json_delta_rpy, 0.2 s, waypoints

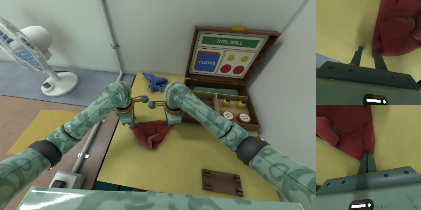R 434 -31 794, -1 9 -100, 97 24 1, 2. L 430 136 794, 0 -9 -100, -99 -16 1, 34. Base. Head 3 54. Camera 152 4 1329, 58 3 -81, 5 -100 0

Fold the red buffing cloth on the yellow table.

{"right": {"position": {"x": -0.5, "y": -0.1, "z": -2.5}, "rotation": {"roll": 0.0, "pitch": 0.2, "yaw": 0.1}, "grip": 0.00}, "left": {"position": {"x": -1.2, "y": 10.9, "z": -2.5}, "rotation": {"roll": 0.1, "pitch": 0.0, "yaw": 0.0}}, "base": {"forward": 0.1, "left": 0.0, "turn_left": 0.0}, "head": {"pan": 0.1, "tilt": 0.0}}
